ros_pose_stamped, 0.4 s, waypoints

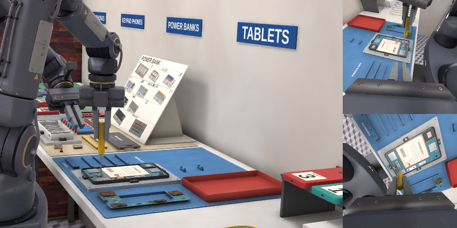R 329 5 983, 0 -1 -100, 93 -38 0, 15. L 315 187 973, 15 -77 -63, -98 -18 -1, 9. Base. Camera -86 -1355 1301, 40 90 -18, 92 -40 4
right_pose: {position: {x: 0.3290, y: 0.0048, z: 0.9826}, orientation: {x: 0.829, y: 0.559, z: -0.004, w: 0.003}}
right_gripper: {position: 0.0149}
left_pose: {position: {x: 0.3154, y: 0.1872, z: 0.9726}, orientation: {x: 0.692, y: -0.578, z: 0.335, w: 0.274}}
left_gripper: {position: 0.0091}
base: {forward: 0.0000, left: 0.0000, turn_left: 0.000}

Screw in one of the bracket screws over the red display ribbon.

right_pose: {position: {x: 0.3290, y: 0.0048, z: 0.9866}, orientation: {x: 0.496, y: 0.868, z: -0.003, w: 0.000}}
right_gripper: {position: 0.0000}
left_pose: {position: {x: 0.3151, y: 0.1868, z: 0.9728}, orientation: {x: 0.691, y: -0.580, z: 0.333, w: 0.274}}
left_gripper: {position: 0.0096}
base: {forward: -0.0001, left: 0.0001, turn_left: 0.000}
